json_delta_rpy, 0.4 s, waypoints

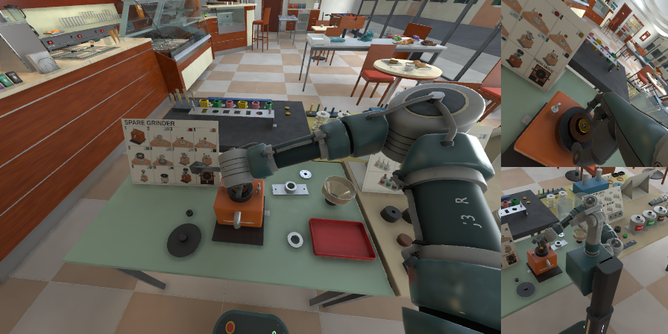R 481 78 178, -1 0 -100, 100 1 -1, 41, tips 15 8 117, 15 85 118, 6 43 74, -10 40 66, -21 39 60. Base. Head 6 46. Camera 134 6 636, 69 7 -72, 10 -99 0

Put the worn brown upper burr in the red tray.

{"arm": {"position": {"x": -0.3, "y": -0.3, "z": -3.8}, "thumb": {"thumb_x": 0.0, "thumb_y": 0.9, "thumb_z": -1.5}, "index": {"index_x": 0.0, "index_y": -1.3, "index_z": -2.0}, "middle": {"middle_x": 0.8, "middle_y": 0.0, "middle_z": 0.2}, "ring": {"ring_x": 0.0, "ring_y": 0.0, "ring_z": 0.6}, "little": {"little_x": 0.2, "little_y": 0.0, "little_z": 0.1}}}
